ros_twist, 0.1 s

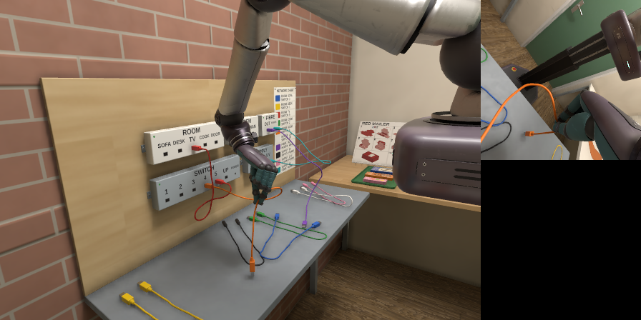R 459 30 1013, -4 33 -94, -99 -12 0, 0, tips 15 42 125, 17 52 126, 6 45 63, -10 43 56, -22 41 51. Base. Camera 80 568 1278, 61 -76 -24, -79 -62 -4

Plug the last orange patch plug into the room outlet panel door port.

twist: {linear: {x: 0.000, y: 0.000, z: 0.000}, angular: {x: 0.00, y: 0.00, z: 0.00}}
gripper: {position: 0.000}
thumb: {thumb_x: 0.000, thumb_y: 0.000, thumb_z: 0.000}
index: {index_x: 0.000, index_y: 0.000, index_z: 0.000}
middle: {middle_x: 0.000, middle_y: 0.000, middle_z: 0.000}
ring: {ring_x: 0.000, ring_y: 0.000, ring_z: 0.000}
little: {little_x: 0.000, little_y: 0.000, little_z: 0.000}
cmd_vel: {linear: {x: 0.000, y: 0.000}, angular: {z: 0.00}}
